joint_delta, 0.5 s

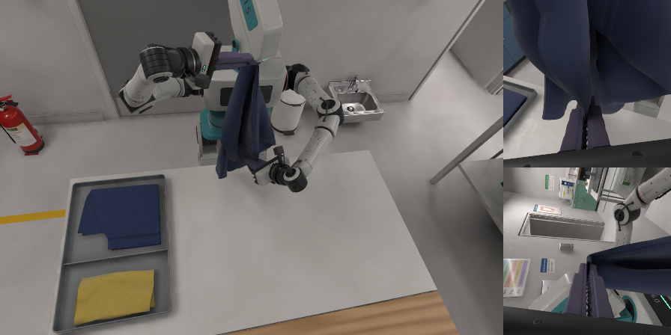R joints 121 29 -59 56 -18 96 -125, 341 -65 674, -39 88 -28, 8 -27 -96, 3. L joints 108 6 -115 55 -10 102 -107, 390 -29 264, -73 -37 -57, -46 89 1, 3. Torso joints 347. Base. Camera 1019 -243 1194, -53 20 -83, 19 98 11

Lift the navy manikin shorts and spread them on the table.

R503508498502491496497497 L528543491552495469503502 B500500500
